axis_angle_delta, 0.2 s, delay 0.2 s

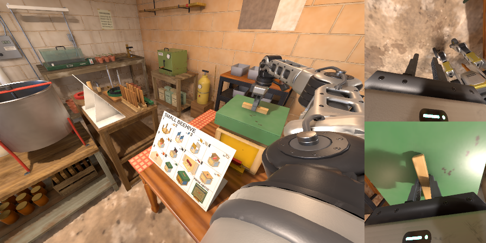R 249 -742 312, 0 0 -100, -8 100 0, 22. L 409 190 328, 0 0 -100, -63 -77 0, 34. Base. Head -46 36. Camera 101 -64 646, 57 -58 -58, -72 -70 0

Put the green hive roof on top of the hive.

right position: -0.1 0.1 -1.3; gripper: 0.1
left position: 0.0 0.1 0.0
base: 0.0 0.0 0.0
